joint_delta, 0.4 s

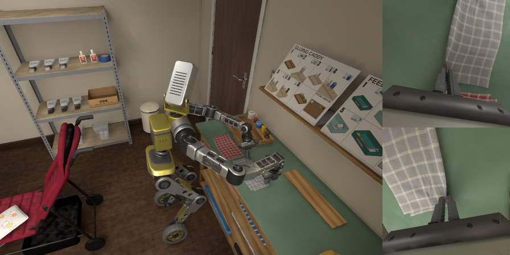R joints 82 61 -89 76 93 -82 -77, 489 -396 15, -1 10 -100, 100 3 0, 8. L joints 74 -10 -78 54 79 -71 -28, 483 -176 17, 1 -39 -92, -100 -3 0, 7. Torso joints 308. Base. Camera -217 -1107 1093, 24 76 -60, 95 -30 0

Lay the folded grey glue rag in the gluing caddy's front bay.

R498518501528498502509499 L497513497535493499523495 B500500500
